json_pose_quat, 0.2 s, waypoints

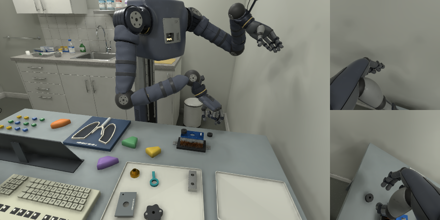R 417 -53 96, 0 -1 -100, 96 29 0, 38, tips 15 20 124, 24 73 125, 6 74 125, -10 41 66, -21 39 60. L 531 183 420, 60 -45 -66, -50 -86 13, 96, tips 15 12 123, 21 -106 124, 4 -106 125, -13 -107 122, -28 -104 102. Base. Camera 758 -741 535, -60 65 -46, 73 68 0
{"right": {"position": [0.417, -0.053, 0.096], "rotation": [0.002, 0.595, 0.804, -0.004], "gripper": 0.038, "thumb": [0.015, 0.020, 0.124], "index": [0.024, 0.073, 0.125], "middle": [0.006, 0.074, 0.125], "ring": [-0.010, 0.041, 0.066], "little": [-0.021, 0.039, 0.060]}, "left": {"position": [0.531, 0.183, 0.420], "rotation": [0.164, 0.887, -0.212, 0.376], "gripper": 0.096, "thumb": [0.015, 0.012, 0.123], "index": [0.021, -0.106, 0.124], "middle": [0.004, -0.106, 0.125], "ring": [-0.013, -0.107, 0.122], "little": [-0.028, -0.104, 0.102]}, "base": [0.000, 0.000, 0.000]}

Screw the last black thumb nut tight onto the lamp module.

{"right": {"position": [0.420, -0.048, 0.059], "rotation": [0.000, 0.452, 0.892, -0.002], "thumb": [0.015, 0.021, 0.124], "middle": [0.006, 0.073, 0.125]}, "left": {"position": [0.530, 0.182, 0.420]}, "base": [0.000, 0.000, -0.001]}
